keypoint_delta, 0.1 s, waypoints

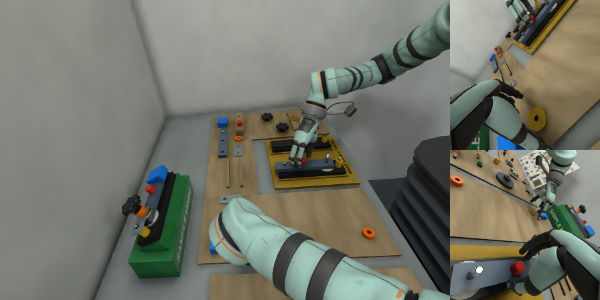R 167 445 512, 1 100 -2, -73 0 -69, 41, tips 12 13 104, 20 66 105, 5 66 106. L -5 477 301, -5 100 0, -2 0 -100, 60, tips 13 10 103, 13 -89 104, 5 -37 62. Base. Camera 501, -7 60 79, 99 11 0

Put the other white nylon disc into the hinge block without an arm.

R500493500503499503496499497t500499500i500500500m500500500 L499500500501500504501501495t500501500i501499500m500500500 B500500500
